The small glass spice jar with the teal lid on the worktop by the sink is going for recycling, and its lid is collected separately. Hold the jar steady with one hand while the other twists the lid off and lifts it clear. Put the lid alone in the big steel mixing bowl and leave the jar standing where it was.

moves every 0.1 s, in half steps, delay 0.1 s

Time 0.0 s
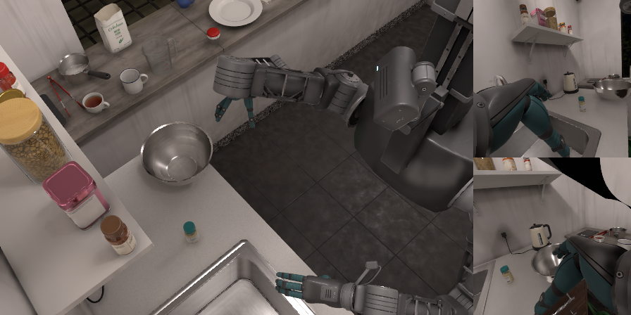C558 R483793472480568429402485514096t515488623i521606624m504606625r487607622e487710446 L527787336459580544590542508096t515512623i521394624m504394625r487393622e643811322

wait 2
Li501500500r500511501
Li502500500m501500500r500542494
Lm502500500r502564467
Lr503553448
Li501500500r503526455
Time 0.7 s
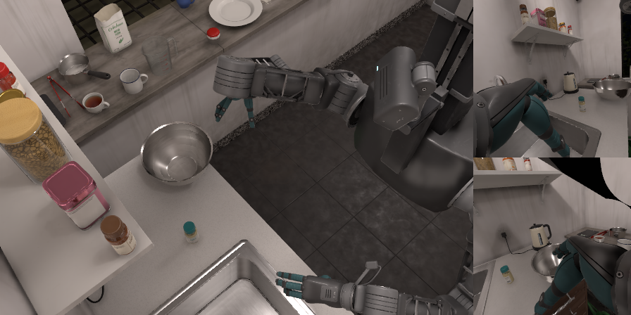C558 R483793472480568429402485514096t515488623i521606624m504606625r487607622e487710446 L527787336459580544590542508096t515512623i523395624m505394625r488435615e643811322

Lr501503475
Lr500500491
Lr500499496
Lr500500498
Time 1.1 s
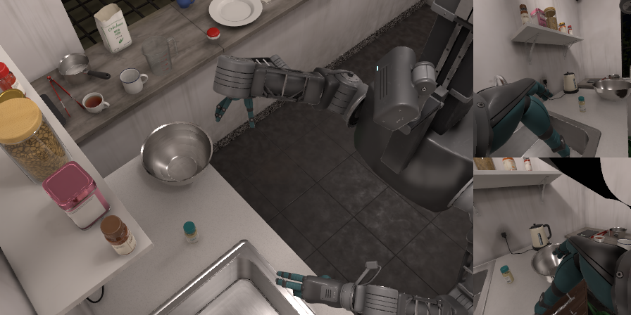C558 R483793472480568429402485514096t515488623i521606624m504606625r487607622e487710446 L527787336459580544590542508096t515512623i524395624m506394625r490460568e643811322

Ri501500500r500489501
Ri502500500m501500500r500458494
Rm502500500r502436467
Rm502500500r503448447
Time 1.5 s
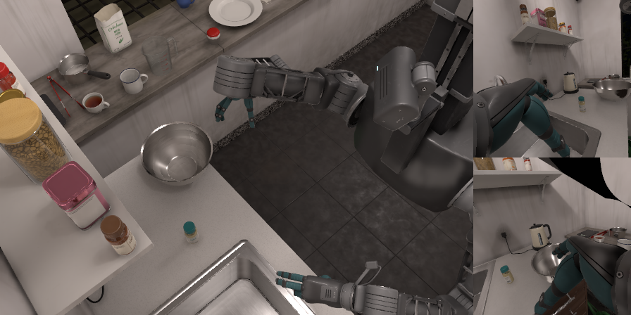C558 R483793472480568429402485514096t515488623i522605624m504606625r487579621e487710446 L527787336459580544590542508096t515512623i524395624m506394625r490460566e643811322

Ri501500500r502476456
Rr501496478
Rr500499493
Rr500500495
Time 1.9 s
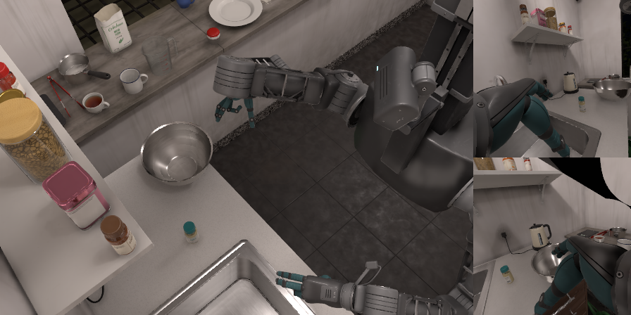C558 R483793472480568429402485514096t515488623i524605624m506606625r490540571e487710446 L527787336459580544590542508096t515512623i524395624m506394625r490460566e643811322

B505500495
B518500482
B534500465
B546501453
